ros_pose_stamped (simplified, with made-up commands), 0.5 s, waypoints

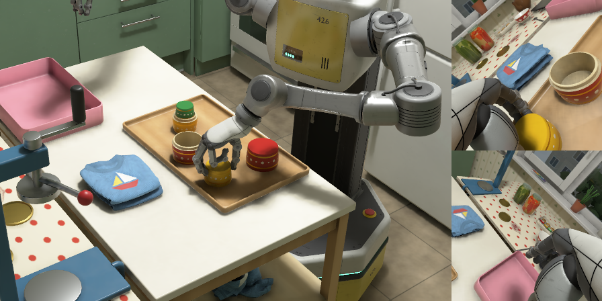R 494 -443 315, 0 0 -100, 100 0 0, 104, tips 9 -10 133, 25 112 135, 7 113 135, -11 113 131. L 615 19 46, 0 0 -100, -77 64 0, 55, tips 13 -14 134, 26 -86 135, 7 -86 135, -11 -44 66. Camera 1885 823 1127, -70 -43 -57, -54 84 3
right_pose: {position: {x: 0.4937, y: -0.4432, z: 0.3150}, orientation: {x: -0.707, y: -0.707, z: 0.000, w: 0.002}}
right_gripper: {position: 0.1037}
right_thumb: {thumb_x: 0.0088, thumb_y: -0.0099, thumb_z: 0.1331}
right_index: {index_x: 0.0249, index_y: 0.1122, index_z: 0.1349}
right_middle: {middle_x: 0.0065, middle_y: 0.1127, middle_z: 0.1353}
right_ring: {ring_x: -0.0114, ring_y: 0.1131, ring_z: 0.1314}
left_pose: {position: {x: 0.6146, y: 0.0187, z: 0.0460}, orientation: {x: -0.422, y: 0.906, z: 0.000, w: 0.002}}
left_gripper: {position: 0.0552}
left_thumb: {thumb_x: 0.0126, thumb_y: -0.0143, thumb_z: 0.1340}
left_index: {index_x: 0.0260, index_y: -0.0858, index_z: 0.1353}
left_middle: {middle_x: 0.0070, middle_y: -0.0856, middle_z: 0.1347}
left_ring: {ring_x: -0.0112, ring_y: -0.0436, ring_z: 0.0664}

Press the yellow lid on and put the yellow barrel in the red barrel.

right_pose: {position: {x: 0.4937, y: -0.4427, z: 0.3150}, orientation: {x: -0.707, y: -0.707, z: 0.000, w: 0.001}}
left_pose: {position: {x: 0.6062, y: 0.0133, z: 0.0860}, orientation: {x: -0.422, y: 0.907, z: 0.003, w: -0.001}}
left_gripper: {position: 0.0404}
left_thumb: {thumb_x: 0.0146, thumb_y: -0.0405, thumb_z: 0.1296}
left_index: {index_x: 0.0244, index_y: -0.0722, index_z: 0.1339}
left_middle: {middle_x: 0.0061, middle_y: -0.0714, middle_z: 0.1323}
left_ring: {ring_x: -0.0112, ring_y: -0.0452, ring_z: 0.0615}
